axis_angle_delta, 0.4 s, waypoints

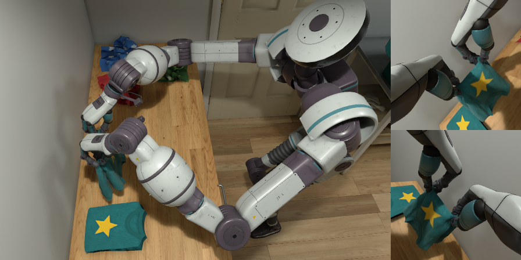R 866 -30 1078, 12 -1 -99, 91 40 10, 0, tips 23 46 154, 31 66 155, 9 64 156. L 869 94 1082, 12 0 -99, -89 44 -11, 0, tips 22 -46 154, 32 -64 156, 5 -60 153. Base. Camera 710 720 2019, -17 -59 -79, -98 20 5

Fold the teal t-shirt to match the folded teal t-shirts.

right position: 3.3 -5.4 -1.5; thumb: 0.3 3.7 -1.7; index: -0.3 -2.4 -1.2; middle: -0.2 -1.4 -0.7
left position: 3.3 -5.2 -1.6; rotation: -0.06 -1.00 -0.07 0.3; thumb: 0.4 -3.7 -1.7; index: -0.4 2.7 -1.3; middle: 0.1 0.8 -0.5
